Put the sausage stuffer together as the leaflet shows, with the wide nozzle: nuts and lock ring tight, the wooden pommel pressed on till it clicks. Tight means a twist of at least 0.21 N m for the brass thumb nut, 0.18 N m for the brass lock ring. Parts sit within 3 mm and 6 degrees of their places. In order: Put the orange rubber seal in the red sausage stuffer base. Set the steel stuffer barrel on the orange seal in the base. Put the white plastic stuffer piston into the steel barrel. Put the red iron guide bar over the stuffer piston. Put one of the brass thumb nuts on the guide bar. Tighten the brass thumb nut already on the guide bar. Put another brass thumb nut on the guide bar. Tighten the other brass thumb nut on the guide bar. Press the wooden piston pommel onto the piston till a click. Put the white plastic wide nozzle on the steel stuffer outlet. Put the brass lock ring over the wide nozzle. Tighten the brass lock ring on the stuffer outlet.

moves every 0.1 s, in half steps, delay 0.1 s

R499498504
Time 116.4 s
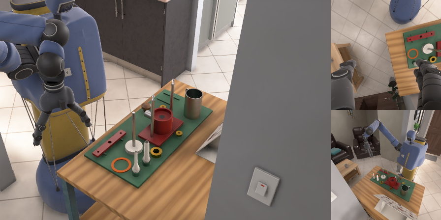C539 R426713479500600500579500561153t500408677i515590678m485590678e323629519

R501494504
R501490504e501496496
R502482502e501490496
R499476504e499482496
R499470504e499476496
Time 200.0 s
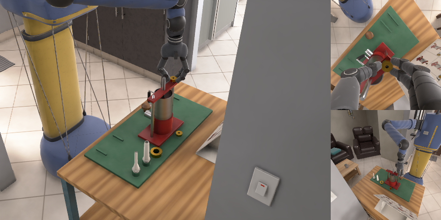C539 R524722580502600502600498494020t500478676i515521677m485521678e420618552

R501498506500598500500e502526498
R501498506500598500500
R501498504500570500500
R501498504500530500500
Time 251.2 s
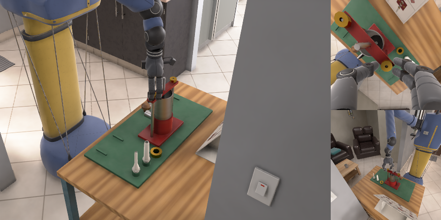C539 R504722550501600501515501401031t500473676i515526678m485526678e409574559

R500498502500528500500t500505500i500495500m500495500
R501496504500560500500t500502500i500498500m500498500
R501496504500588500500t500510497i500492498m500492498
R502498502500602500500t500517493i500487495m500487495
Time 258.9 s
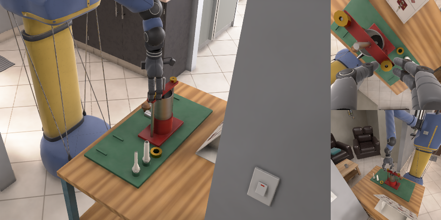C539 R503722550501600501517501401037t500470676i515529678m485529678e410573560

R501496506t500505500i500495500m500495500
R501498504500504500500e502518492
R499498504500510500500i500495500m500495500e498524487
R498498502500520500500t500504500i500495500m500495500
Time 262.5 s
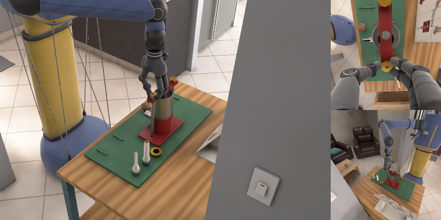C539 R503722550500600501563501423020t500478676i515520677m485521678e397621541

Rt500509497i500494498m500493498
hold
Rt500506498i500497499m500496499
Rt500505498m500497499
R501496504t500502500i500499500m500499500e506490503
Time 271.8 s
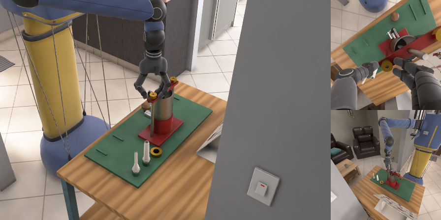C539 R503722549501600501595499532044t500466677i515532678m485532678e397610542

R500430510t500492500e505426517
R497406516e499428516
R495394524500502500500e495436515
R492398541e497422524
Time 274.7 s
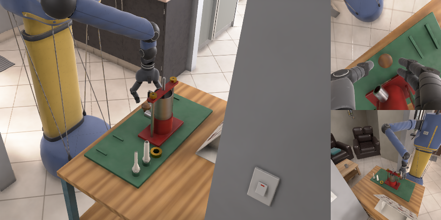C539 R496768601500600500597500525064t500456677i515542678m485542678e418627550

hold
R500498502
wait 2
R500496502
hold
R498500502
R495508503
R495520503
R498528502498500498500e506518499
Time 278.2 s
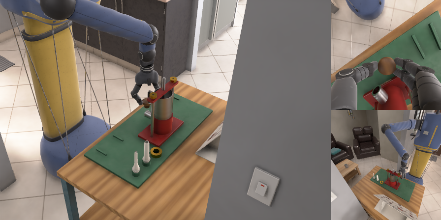C539 R496769599501600500595499531038t500470676i515530677m485530677e418627550

R517388473500458502500e485422501
R520382469500452502500e485412505
R521380467500450502500e482414507
R519382467500450502500e482420509
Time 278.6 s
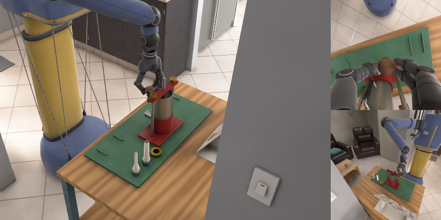C539 R499746593501600500581499559038t500470676i515530677m485530677e414610550

R519382467500450502500e482424511
R519380467500450502500e481424513
R519382467500450502500e486426518
R521382467500450502500e488428520
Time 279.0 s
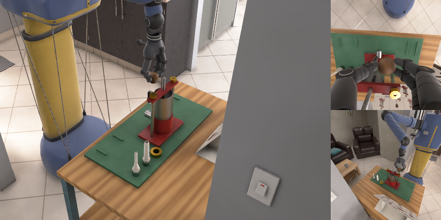C539 R504718584501600500550500587038t500470676i515530677m485530677e408588553

R521382467500450502500e487428524
R521384465498450502500e489430526
R521402465498450502500e495442526
R521424463500450502500e504456523
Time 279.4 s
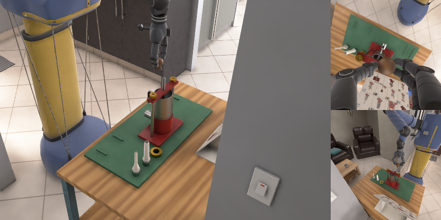C539 R508695576501600500515500599038t500470676i515530677m485530677e405573558

R524464458500452502500e515480519
R525504456498456500500e524500513
R522536461498464500500e525528499
R518548471498472500500e522554482
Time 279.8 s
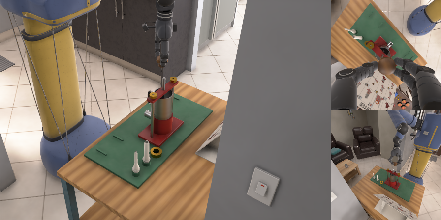C539 R512693568500600500485500599038t500470676i515530677m485530677e407570561

R509542485498484500500e516554481
R503522494e510532490
R500506502e507514497
hold
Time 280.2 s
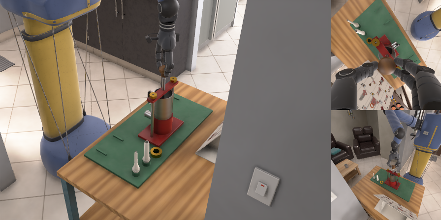C539 R515701564500600500475500597038t500470676i515530677m485530677e410578558

hold
R499498504500500500500
hold
R499502504
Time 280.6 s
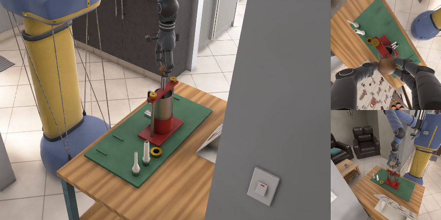C539 R514701564500600499475501597038t500470676i515530677m485530677e410578558

R499506506
R499510506
R499512506
R499510504
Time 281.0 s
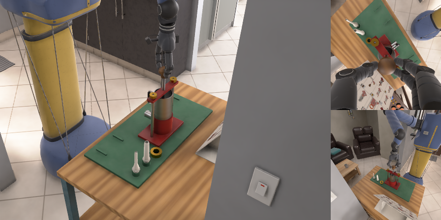C539 R514703565500600499476501597038t500470676i515530677m485530677e410580557

R499506504
hold
R499498504
hold
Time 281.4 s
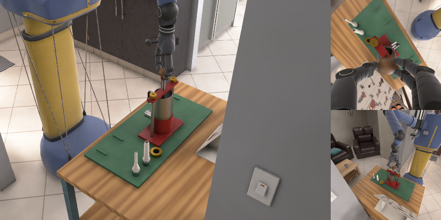C539 R514705565500600499476501597038t500470676i515530677m485530677e411581557

hold
R499500504
R499504504
R499508504
R499510504
R499512504
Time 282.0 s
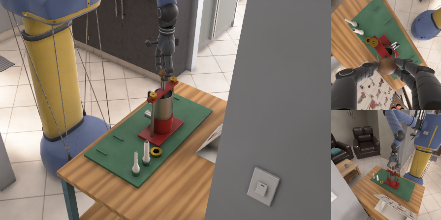C539 R514706565500600499476501597038t500470676i515530677m485530677e411582557

R499512504
R499512504
R499514504
R499514504
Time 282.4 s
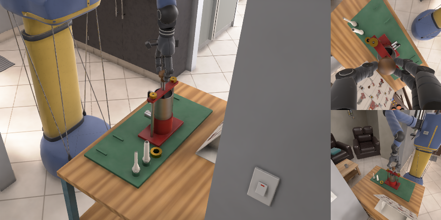C539 R515707565501600499476501597038t500470676i515530677m485529677e411583557

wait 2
R499510504
R497506504
R497498504
R499490506
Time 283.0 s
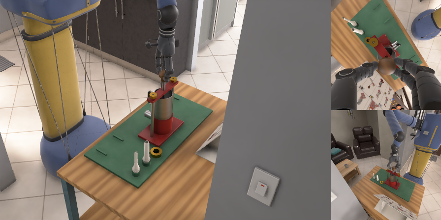C539 R515707565500600500476500597038t500470676i515530677m485529677e411583557

R499486506
R499484506
hold
hold
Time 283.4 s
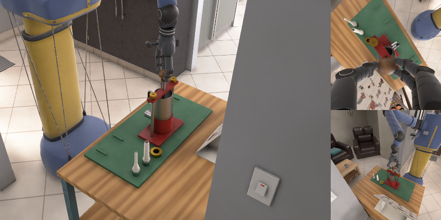C539 R515706565500600500476500597038t500470676i515530677m485529677e411582557

R499492504
hold
hold
R499498504
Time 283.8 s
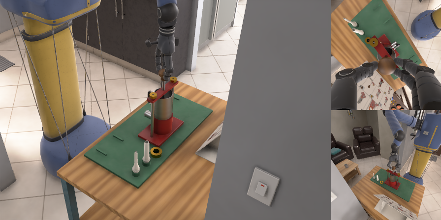C539 R514706565500600500476500597038t500470676i515530677m485529677e411582557

R499502504
R499506504e507504503
R499506504
hold
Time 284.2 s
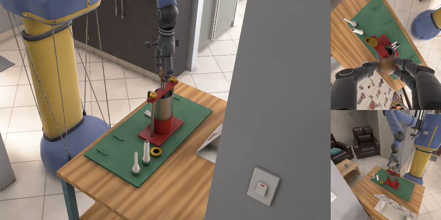C539 R514707565500600500476500597038t500470676i515530677m485529677e411582557

hold
Rt500513496i500490498m500490498
Rt500500501i500499500m500499500
Rt500499500i500501500m500501500
Rt500498500i500503500m500503500
Rt500497499i500504500m500504500
Rt500493500i500508500m500508500
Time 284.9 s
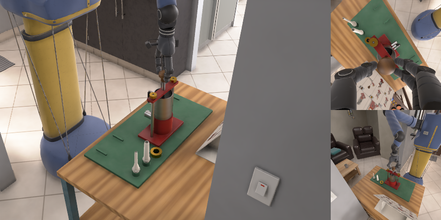C539 R514707565500600499476501597045t500466676i515533678m485532678e411582557

Rt500490500i500509500m500509500
Rt500493500
hold
hold
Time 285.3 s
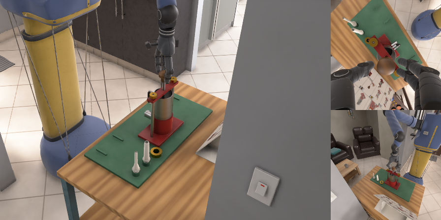C539 R514707565500600499476501597062t500457676i515541678m485541678e411582557

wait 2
R499488504t500508500i500492500m500492500
R499476504500498500500t500502500i500498500m500499500
R500452502496492497500t500511498i500492499m500492499
R496434497491484496500t500505500i500495500m500496500
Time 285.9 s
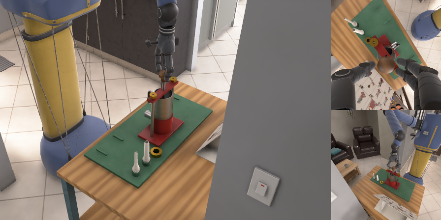C539 R514703565501600499473501596053t500462676i515537678m485537678e410579557

R489426482483472495500
R483434462477460492500t500502501i500496501m500497501
R472454432471450490500t500507498i500495499m500495499e441482480
R465476408467446492500t500517495i500488497m500488497e429508464
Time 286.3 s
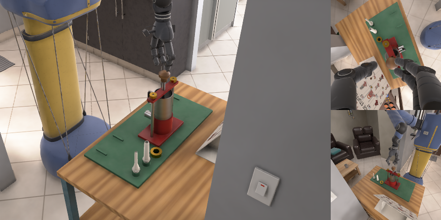C539 R511690556509598484449518584041t500468676i515531678m485532678e400570557

R458494390462444495500t500502500i500498500m500498500e420532452
R457498382460442496500t500494502i500503501m500502501e412538451
R457504384458444498500m500505502e405566441
R459506392455446500500e405576443
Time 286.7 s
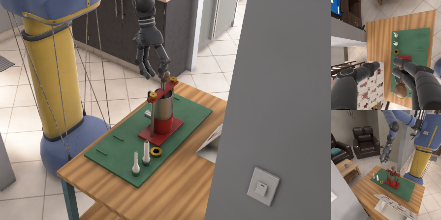C539 R503689530523591465421539548038t500469676i515529678m485529678e381578547

R464528410453448503500e418584450
R474552434450450507500e437588457
R484584464449454509500e471578470
R490612488447456512500e499564482
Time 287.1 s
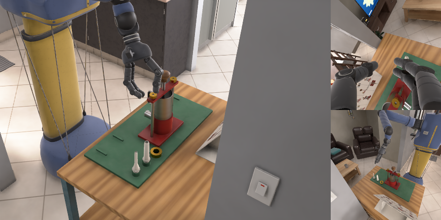C539 R497700514535577447410543502040t500468676i515530678m485530678e368593539

R497628504444458516500e531566488
R498636508442460517500e546566493
R498636510442462517500e562566498
R494634509444466518500
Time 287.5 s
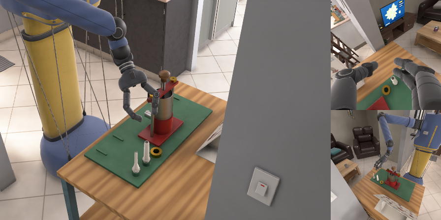C539 R497723513543560432410526466040t500468676i515530678m485530678e375602538

R495618507452472515500e560568503
R495596505466478510500e536564501
R493566505478486506500e520550500
R495536505489492502500e518528501
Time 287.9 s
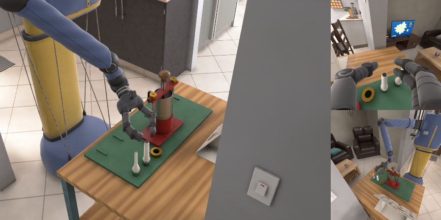C539 R497746513550543425416502445040t500468676i515530678m485530678e386616538

R501514506e510512502
hold
hold
hold
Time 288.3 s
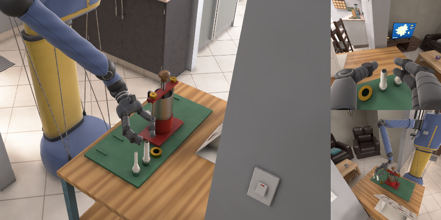C539 R497749513552541425417500443040t500468676i515530678m485530678e387619538

hold
hold
R502506502e506510501
R504520503500500498500e510520502
R504540503e514540501
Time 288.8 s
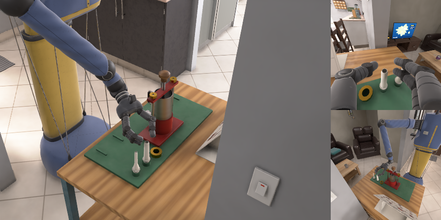C539 R497751513552541425418501443040t500468676i515530678m485530678e388621538

R504554503e514550503
R500560502500498498500
R499554504
R501536504
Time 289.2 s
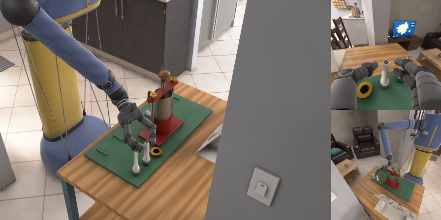C539 R498763513552541425418502443040t500468676i515530678m485530678e392630538

R499518504
R497504504
R497500504
hold
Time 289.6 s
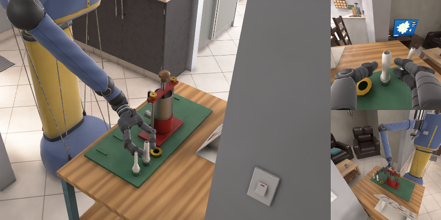C539 R498767513553541425418502443040t500468676i515530678m485530678e393632539

hold
Rt500503500i500497500m500496500
Rt500511500i500489500m500488500e492516498
Rt500511500i500489500m500488500
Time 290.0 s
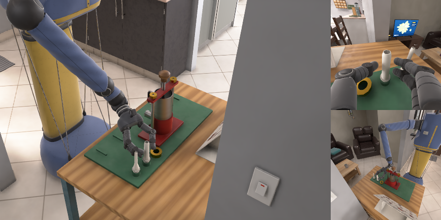C539 R498767513553541426418502443033t500472676i515527678m485526678e393632539

Rt500511500i500489500m500488500
Rt500501500i500499500m500498500
Rt500503498i500498499m500497498
Rt500507497i500496498m500494497
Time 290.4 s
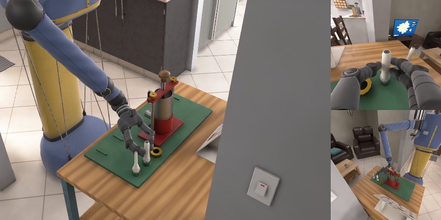C539 R498767513553541426418502443019t500478676i515519678m485519678e392633539

Rt500508497i500495498m500493497
Rt500508497i500495498
Rm500492498
hold
hold
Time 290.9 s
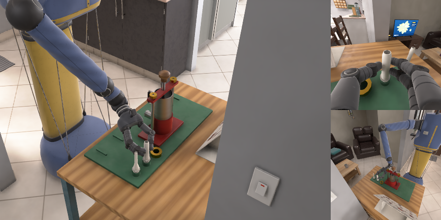C539 R498767513553541426418502443016t500480675i515518677m485519678e392633539

R499486504
R499476504
R496464509503504496500e442520483
R492458519510506492500
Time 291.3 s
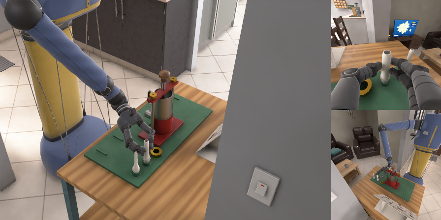C539 R498764514553541426418502443016t500480676i515518677m485519678e387633537

R479462537522514482500e385558474
R475466558532520470500e381576481
R457484573542526459500e384584490
R456492589550530453500e402576500
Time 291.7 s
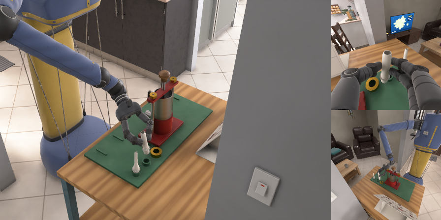C539 R494758521550546427414520453016t500480676i515518677m485519678e368643533

R453498595554534449500
R453498595554536449500
R454498591552536453500
R459498586549534456500
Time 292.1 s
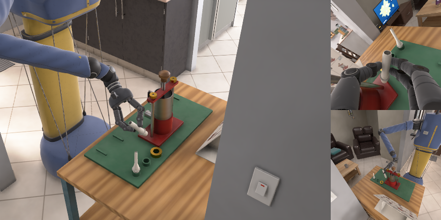C539 R483757542551555434424565496016t500480676i515518677m485519678e344663535

R466498581546534462500
R472498574542532469500e466562520
R476498571538530473500e475562522
R481498570537530475500e483570525
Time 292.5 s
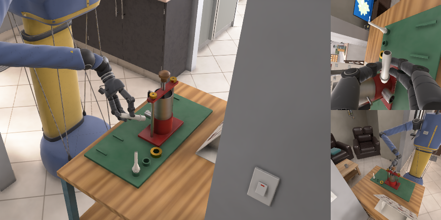C539 R476757558552562441448577536016t500480676i515518677m485519678e336677539

R483498568535530476500
R483496566535532476500
R484496564535532478500
R484496562532530482500e525586537
